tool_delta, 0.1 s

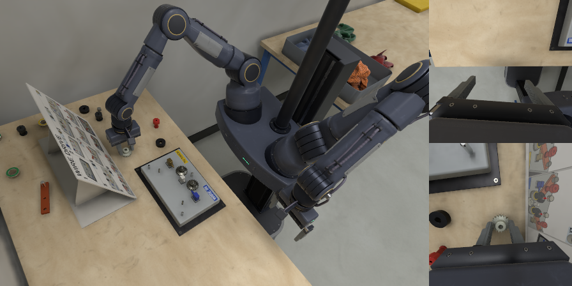R -208 916 684, 0 100 0, -81 0 -58, 35. L 336 796 378, 0 100 0, -53 0 85, 110. Base. Camera 1791, 11 77 63, 99 -15 0

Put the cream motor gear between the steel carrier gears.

R500501500500500500465 L500500500500500500500
